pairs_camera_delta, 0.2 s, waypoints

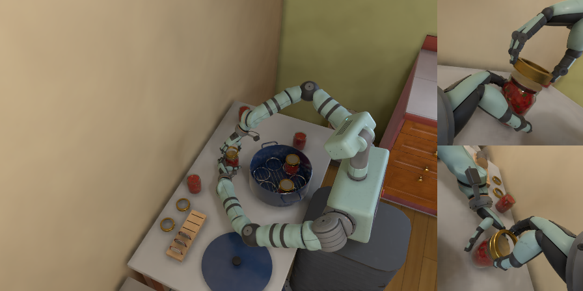R 64 30 1800, 4 65 76, -95 27 -18, 58, tips 12 5 105, 18 75 105, 3 75 105. L 64 81 1854, 62 -35 70, 76 47 -44, 81, tips 12 10 103, 18 -88 105, 3 -89 105. Base. Camera 2345, -4 -65 -76

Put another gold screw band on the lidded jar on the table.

R: position x=+0 y=+0 z=+0 grip=-15 thumb thumb_x=+2 thumb_y=+24 thumb_z=-3 index index_x=-1 index_y=-16 index_z=-1 middle middle_x=+0 middle_y=-9 middle_z=-1 | L: position x=+1 y=-1 z=+2 grip=-6 thumb thumb_x=+0 thumb_y=-11 thumb_z=+1 index index_x=+0 index_y=+6 index_z=+0 middle middle_x=+0 middle_y=+6 middle_z=+0 | base forward=+0 left=+0 turn_left=+0.0
